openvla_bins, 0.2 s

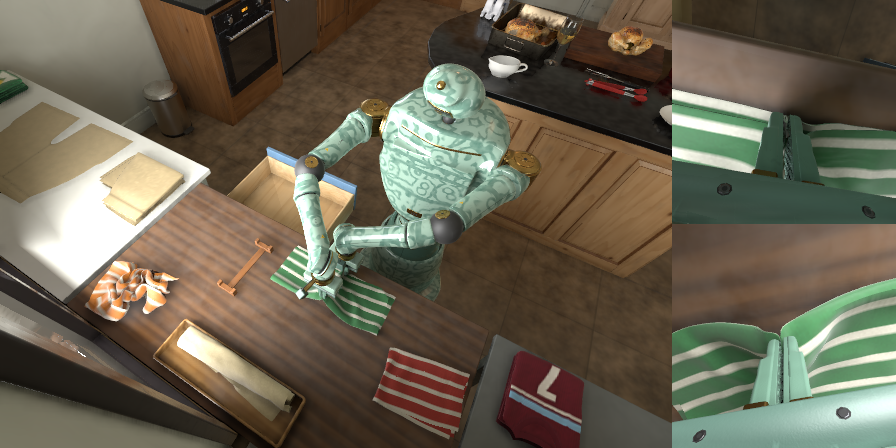R -39 224 1126, -1 58 81, -86 -42 29, 2. L 31 163 1235, -1 58 81, 85 43 -30, 4. Base. Camera 1920, 2 -58 -81

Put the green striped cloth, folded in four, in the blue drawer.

128 128 127 127 127 129 0 128 122 118 128 128 128 0 128 128 128
